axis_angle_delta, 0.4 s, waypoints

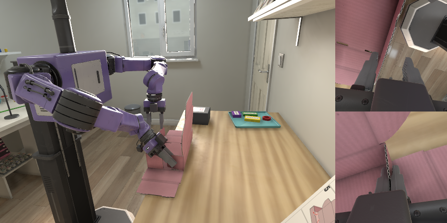R 495 -92 855, 73 -12 -67, -16 -99 0, 7. L 378 76 931, -2 -6 -100, -99 -15 2, 46. Base. Camera 658 -762 1305, -24 91 -33, 97 24 -5

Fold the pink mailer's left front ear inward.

right position: 0.0 -0.1 -0.6; rotation: 0.54 -0.80 -0.27 0.4; gripper: 0.0
left position: -1.1 3.3 -0.1; rotation: -0.33 0.35 0.88 15.7
base: 0.0 0.0 0.0
